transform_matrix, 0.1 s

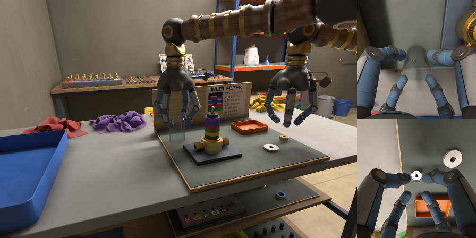R 572 -231 93, 0 0 -100, 86 51 -1, 40, tips 0 -30 178, 30 0 179, 0 30 179, -30 0 179. L 786 85 95, 0 0 -100, -87 -49 0, 65, tips 0 42 179, 43 0 180, -1 -43 179, -42 0 179. Camera 202 439 331, 80 -50 -33, -53 -85 -2
right matrix: -0.514 0.858 -0.004 0.572 0.858 0.514 -0.005 -0.231 -0.002 -0.006 -1.000 0.093; gripper: 0.040; thumb: 0.000 -0.030 0.178; index: 0.030 0.000 0.179; middle: 0.000 0.030 0.179; ring: -0.030 0.000 0.179
left matrix: 0.490 -0.872 0.004 0.786 -0.872 -0.490 -0.001 0.085 0.003 -0.003 -1.000 0.095; gripper: 0.065; thumb: 0.000 0.042 0.179; index: 0.043 0.000 0.180; middle: -0.001 -0.043 0.179; ring: -0.042 0.000 0.179

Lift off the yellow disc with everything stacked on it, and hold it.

right matrix: -0.514 0.858 -0.004 0.571 0.858 0.514 -0.005 -0.232 -0.002 -0.006 -1.000 0.093; thumb: 0.000 -0.029 0.178
left matrix: 0.490 -0.872 0.003 0.785 -0.872 -0.490 0.000 0.085 0.002 -0.003 -1.000 0.109; gripper: 0.070; thumb: 0.000 0.045 0.179; index: 0.046 0.000 0.179; middle: -0.001 -0.045 0.179; ring: -0.045 0.000 0.179
